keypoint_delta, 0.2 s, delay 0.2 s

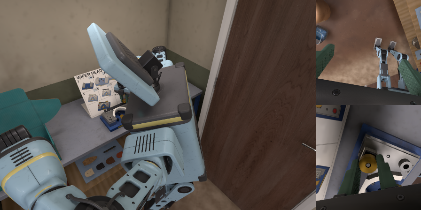R -209 816 1015, 0 100 0, 96 0 -27, 27. L -342 586 294, 0 100 0, 4 0 100, 110. Base. Camera 1770, 2 64 77, 100 -3 0

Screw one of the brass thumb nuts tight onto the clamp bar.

R500500501528500494475500506 L500500501 B500500500
